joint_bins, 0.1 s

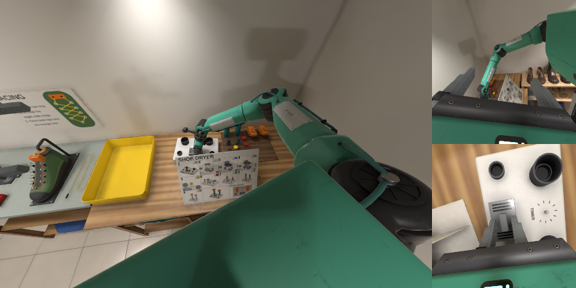R joints 74 29 -115 72 -88 37 -20, 661 -163 109, 14 27 -95, 89 -46 0, 28. L joints 33 43 2 122 131 -78 125, 430 204 663, -10 -99 -11, -92 13 -37, 110. Torso joints 853. Base. Head -27 52. Camera 123 -33 857, 55 -28 -79, -46 -89 0

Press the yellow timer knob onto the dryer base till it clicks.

131 132 128 133 127 130 129 118 128 128 128 128 128 128 128 255 128 128 128 128 128 128
